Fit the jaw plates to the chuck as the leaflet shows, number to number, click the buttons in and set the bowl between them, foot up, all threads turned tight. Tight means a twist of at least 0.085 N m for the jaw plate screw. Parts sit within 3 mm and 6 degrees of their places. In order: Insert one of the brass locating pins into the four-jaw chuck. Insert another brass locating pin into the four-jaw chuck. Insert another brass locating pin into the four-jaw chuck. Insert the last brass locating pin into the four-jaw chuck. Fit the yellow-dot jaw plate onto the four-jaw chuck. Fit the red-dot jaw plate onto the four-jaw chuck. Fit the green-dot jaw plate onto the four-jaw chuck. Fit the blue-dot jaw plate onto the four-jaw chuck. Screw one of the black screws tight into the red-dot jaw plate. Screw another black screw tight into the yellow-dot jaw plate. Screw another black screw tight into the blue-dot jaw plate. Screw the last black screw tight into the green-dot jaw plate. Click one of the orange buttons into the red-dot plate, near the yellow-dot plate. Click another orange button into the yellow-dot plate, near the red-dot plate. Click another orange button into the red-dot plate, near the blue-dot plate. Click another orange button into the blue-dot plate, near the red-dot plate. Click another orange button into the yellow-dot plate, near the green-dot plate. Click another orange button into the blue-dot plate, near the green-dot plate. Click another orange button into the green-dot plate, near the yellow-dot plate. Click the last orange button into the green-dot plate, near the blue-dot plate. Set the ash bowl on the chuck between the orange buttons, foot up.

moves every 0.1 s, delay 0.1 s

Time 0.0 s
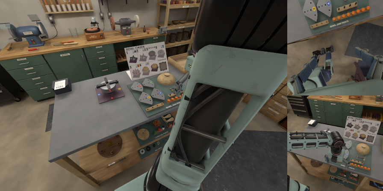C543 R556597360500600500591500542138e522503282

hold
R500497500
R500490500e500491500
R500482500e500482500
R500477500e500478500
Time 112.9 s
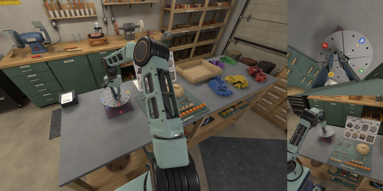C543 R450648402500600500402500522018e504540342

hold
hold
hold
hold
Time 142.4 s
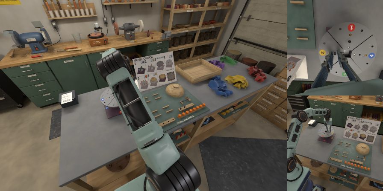C543 R456648418500600500428500430018e473550336

R500499501501460500500
R500500500501448500500
R500500500500443500500
R500499500500442500500
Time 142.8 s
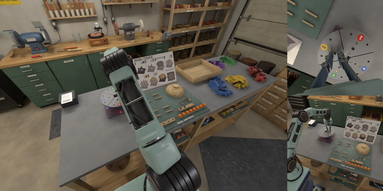C543 R456648418500600500476500403018e476548337

R500499500500442500500
R500500500500441500500
R501500500500442500500
R500500500500442500500
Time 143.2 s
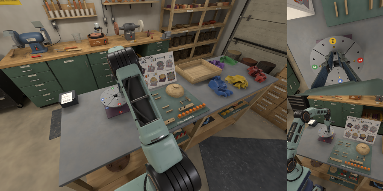C543 R456648418500600500559500420018e481547339

R500500500500441500500
R500500500500442500500
R500499500500442500500
R500499500500441500500
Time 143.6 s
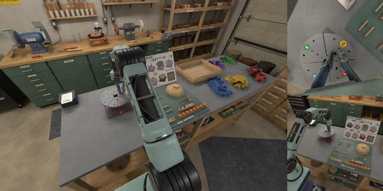C543 R456648418500600500600500493018e486546341

R500500500500441500500
R500501500500442500500
R500500500500443500500
R500500500500443500500
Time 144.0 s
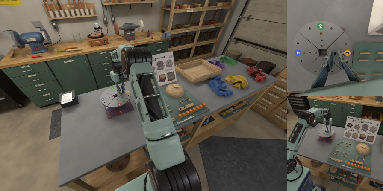C543 R456648418500600500569500573018e491547343

R501500500500442500500
R501500500500442499500
R500500500500442499500
R499500500500442500500
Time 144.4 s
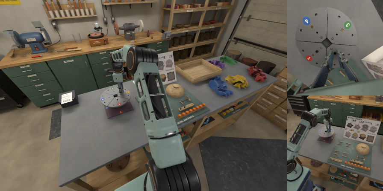C543 R456648418500600500489500599018e496548345

R500500500500443500500
R500500500500445500500e513505505
R500500500500455500500
R500500500500467500500
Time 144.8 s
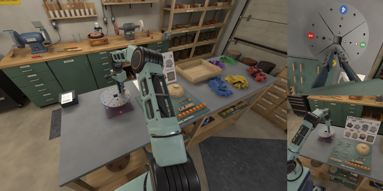C543 R456648418500600500417500556018e501550347

R500500500500481500500
R500501500500494500482
hold
hold
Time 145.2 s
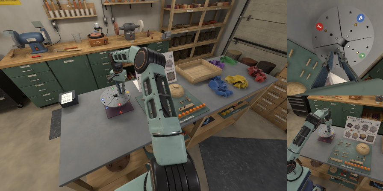C543 R456648418500600500404500528018e503551348

hold
hold
hold
R500500500500502500500
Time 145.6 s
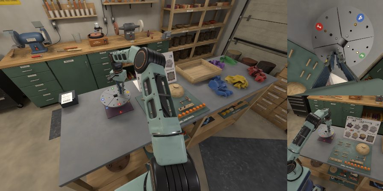C543 R456648418500600500404500528008e503551348

R500500500500512500500
R500500500500525500500
R500500500500540500500
R500501500500551500500
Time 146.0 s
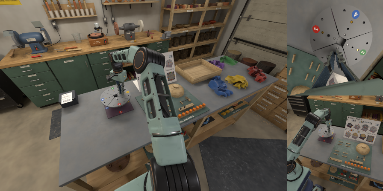C543 R456648418500600500411500546008e502550348

R500501500500556500500
R500501500500558500500
R500501500500559500500
R499501500500558500500
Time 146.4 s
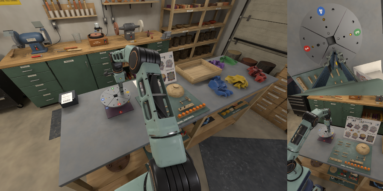C543 R456648418500600500473500596008e497548346

R499501500500558500500
R499501500500558500500
R499501500500558500500
R500501500500558500500
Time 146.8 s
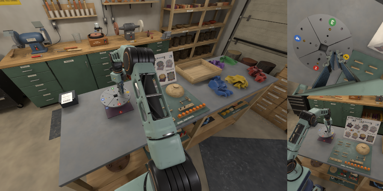C543 R456648418500600500556500583008e492547344

R500501501500558500500
R500501501500559500500
R500501501500558500500
R500502501500558500500
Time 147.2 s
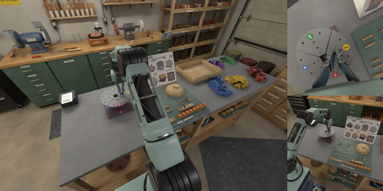C543 R456648418500600500600500510008e487547342

R500502501500559500500
R500502501500559500500
R500502500500558500500
R500502500500557500500
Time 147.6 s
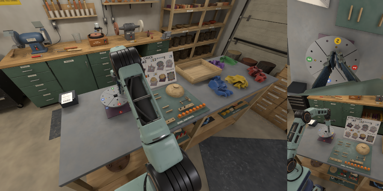C543 R456648418500600500571500430008e482547340

R500502500500558500500
R500502500500558500500
R500502500499558500500
R500502500499557500500
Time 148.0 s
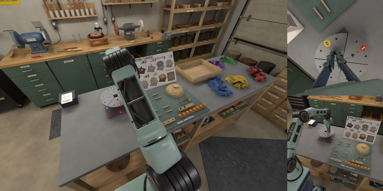C543 R456648418500600500493500400008e477548337

R500502500499546500500
R500502499500533499500
R500502499500518499500
hold
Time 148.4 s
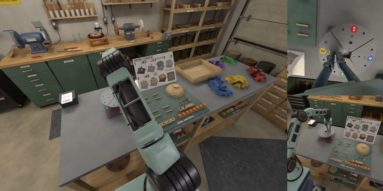C543 R456648418500600501431500427008e473549336

hold
R500502499499500500510
hold
hold
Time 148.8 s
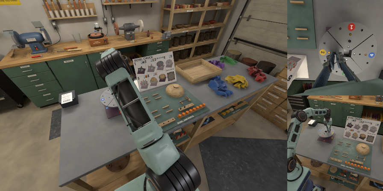C543 R456648418500600500427500432010e473549336

hold
R500500500500497500500
R500500500500487500500
R500500501500475500500
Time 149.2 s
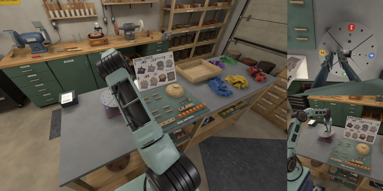C543 R456648418500600500428500430018e473550336

R501499501501460500500
R501499500501448500500
R500500499500442500500
R500500500500442500500
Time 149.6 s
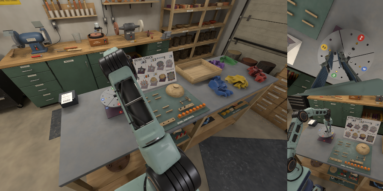C543 R456648418500600500477500403018e476548337

R499500501500441500500
R500499500500443500500
R500500500500442500500
R500500500500441500500e516498506
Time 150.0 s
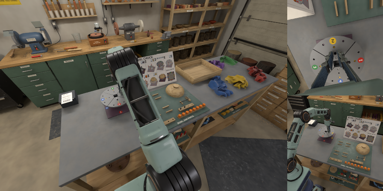C543 R456648418500600500559500419018e481547339

R501500500500442500500
R501499500500443500500
R500500500500441500500
R500500500500441500500
